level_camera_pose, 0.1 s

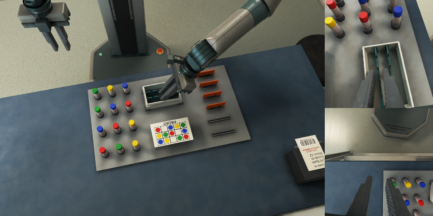R -337 737 569, 0 100 0, 100 0 6, 28. L 1 941 495, -49 87 -11, -21 0 98, 17. Base. Camera 1791, 0 91 42, 100 0 0
R416684392500600500600500506028 L500735374451587489479500598017 B500500500

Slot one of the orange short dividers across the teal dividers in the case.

L501733374
